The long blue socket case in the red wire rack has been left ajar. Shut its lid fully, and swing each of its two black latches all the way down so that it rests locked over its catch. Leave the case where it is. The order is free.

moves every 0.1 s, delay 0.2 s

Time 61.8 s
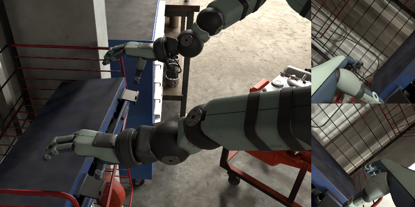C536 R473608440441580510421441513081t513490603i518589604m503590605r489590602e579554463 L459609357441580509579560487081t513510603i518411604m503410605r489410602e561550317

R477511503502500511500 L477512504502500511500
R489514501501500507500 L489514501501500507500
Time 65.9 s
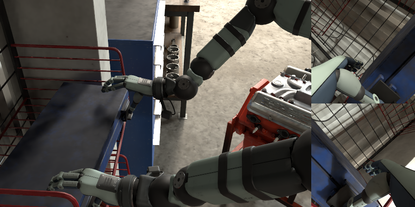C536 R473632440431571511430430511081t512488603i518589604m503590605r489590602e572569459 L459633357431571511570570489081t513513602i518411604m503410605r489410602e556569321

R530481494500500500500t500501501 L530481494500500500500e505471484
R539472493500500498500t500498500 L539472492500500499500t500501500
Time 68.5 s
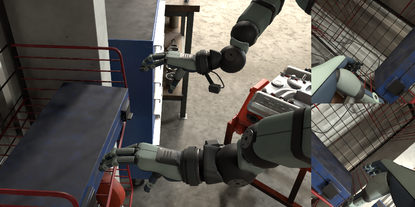C536 R502611435437577511424436512081t512490603i518589604m503590605r489590602e592555477 L488612353436576510575565487081t513510603i518411604m503410605r489410602e567539305

done
